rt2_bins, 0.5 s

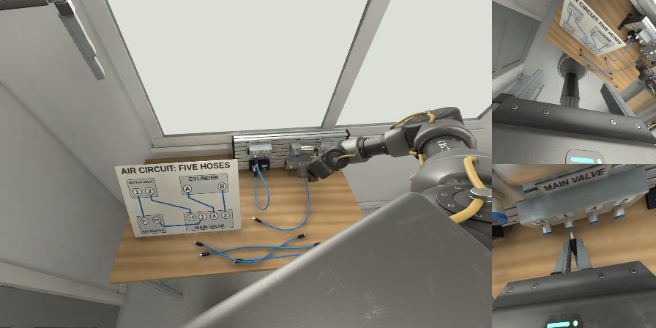R 481 -519 61, 43 -18 -88, -38 -92 0, 12. L 450 81 678, 0 0 -100, 0 -100 0, 110. Base. Head -27 51. Camera 118 -35 808, 56 -29 -78, -46 -89 0

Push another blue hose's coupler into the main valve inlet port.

0 140 123 128 127 127 128 231 128 128 128 128 128 128 0 128 128 128 128 128
